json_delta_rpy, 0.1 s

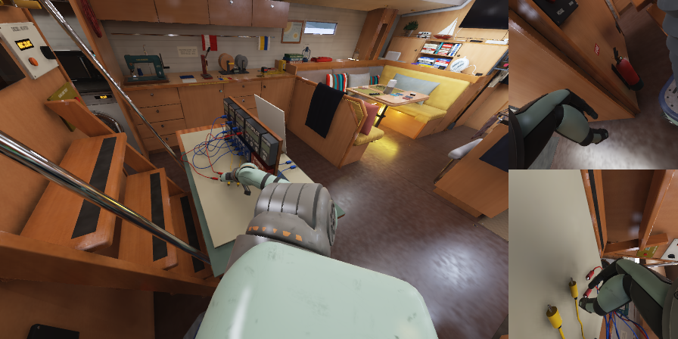R 320 -630 871, 21 -64 -74, 95 31 0, 11, tips 13 23 104, 13 56 105, 6 37 63. L 130 338 590, 0 0 -100, -99 17 0, 13, tips 13 -22 105, 13 -57 105, 5 -37 62. Base. Head -72 40. Camera 38 -82 1470, 20 -73 -66, -95 -30 4

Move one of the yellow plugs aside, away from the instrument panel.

{"right": {"position": {"x": 0.7, "y": -0.4, "z": -5.6}}}
